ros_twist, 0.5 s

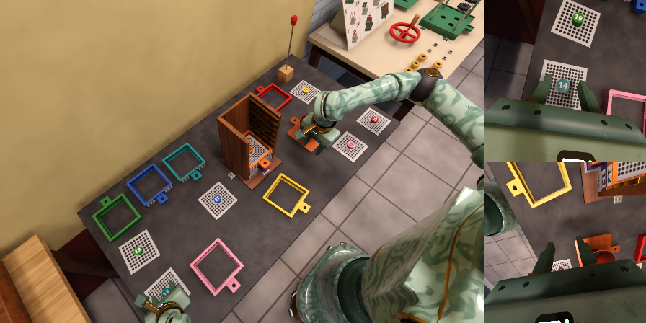R 506 -128 156, 0 0 -100, 100 -3 0, 42. L 537 515 46, 58 -1 -82, -3 -100 -1, 50. Base. Camera 355 352 895, 34 -33 -88, -71 -70 -1

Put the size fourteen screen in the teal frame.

right_twist: {linear: {x: 0.000, y: 0.000, z: 0.000}, angular: {x: 0.00, y: 0.00, z: 0.00}}
right_gripper: {position: 0.042}
left_twist: {linear: {x: -0.003, y: -0.005, z: -0.046}, angular: {x: 0.00, y: 0.00, z: 0.01}}
left_gripper: {position: 0.050}
cmd_vel: {linear: {x: 0.000, y: 0.000}, angular: {z: 0.000}}
